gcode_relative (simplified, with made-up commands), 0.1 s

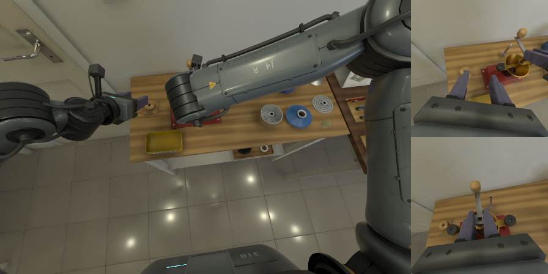R 560 -8 1021, 77 0 -64, 0 -100 0, 21. L 515 175 1040, 65 -26 -72, -38 -93 0, 47. Base. Camera 212 -6 1490, 31 -4 -95, -13 -99 0

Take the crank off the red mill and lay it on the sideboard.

T1 G91 G1 X5.1 Y-19.1 Z-3.2 A0.0 B0.0 C0.0 S0.0
